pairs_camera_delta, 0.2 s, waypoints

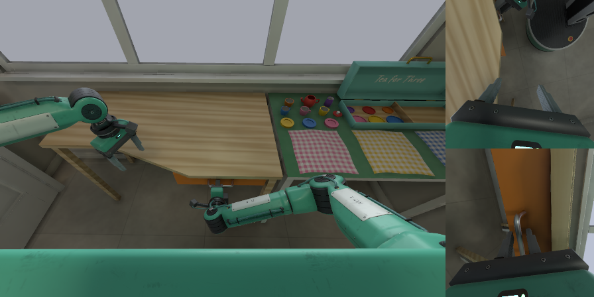R -22 169 812, 0 -38 93, -1 -93 -38, 28. L -308 29 600, 13 65 74, -42 72 -56, 79. Base. Head 0 52. Camera 1401, 0 -61 -79

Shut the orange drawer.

R: position x=-1 y=+2 z=-4 rotation rx=+0.0 ry=+0.0 rz=-0.1 | L: position x=+0 y=+0 z=+0 | base forward=+0 left=+0 turn_left=+0.0
